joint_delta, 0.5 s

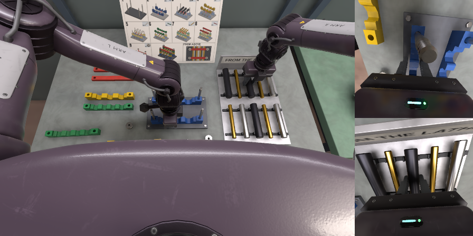R joints 88 40 -125 70 -55 11 -57, 546 -330 22, 0 1 -100, 1 -100 -1, 27. L joints 88 11 -123 103 -58 -9 90, 361 24 20, 0 0 -100, 100 1 0, 32. Torso joints 835. Base. Head 0 68. Camera 114 -1 664, 37 0 -93, 0 -100 0

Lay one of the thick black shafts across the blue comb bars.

R577537511567433502508473 L623584563620427582533500 B500500500
